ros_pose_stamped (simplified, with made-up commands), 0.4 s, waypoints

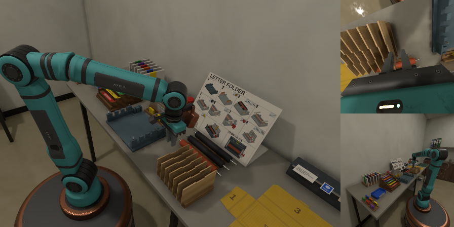R 349 -335 144, 0 1 -100, 15 99 1, 20. Camera -162 -809 802, 58 56 -59, 72 -69 6
pose: {position: {x: 0.3489, y: -0.3347, z: 0.1445}, orientation: {x: 0.077, y: 0.997, z: 0.005, w: 0.000}}
gripper: {position: 0.0202}

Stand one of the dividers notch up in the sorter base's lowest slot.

pose: {position: {x: 0.3470, y: -0.3428, z: 0.1396}, orientation: {x: 0.077, y: 0.997, z: 0.002, w: 0.000}}
